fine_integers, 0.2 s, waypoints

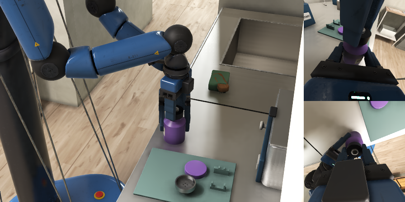R 447 -73 104, 0 0 -100, -30 -95 0, 47. L 446 -71 46, 19 -93 -30, -98 -20 0, 63. Base. Camera 601 -983 799, -19 79 -58, 97 23 -1
44681,-7299,10418,-31031,4714,30,4687,44604,-7072,4578,16021,-13081,11725,6274,0,0,0

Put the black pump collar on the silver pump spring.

44717,-7386,10190,-29093,11984,-30,3699,44603,-7051,4358,16099,-13124,11676,5697,9,2,0
